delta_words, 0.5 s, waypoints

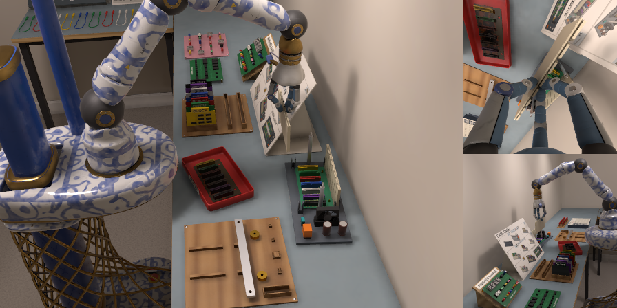R 131 770 1165, -4 100 -1, 100 4 4, 5, tips 0 -13 147, 8 6 144, -7 6 145. Base. Camera 1003, -2 63 78, 100 3 0

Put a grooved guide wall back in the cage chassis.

R right 35 down 55 near 100 tipnear 1 cw 1 tipleft 1 close 5t500511494i497493497m503491497
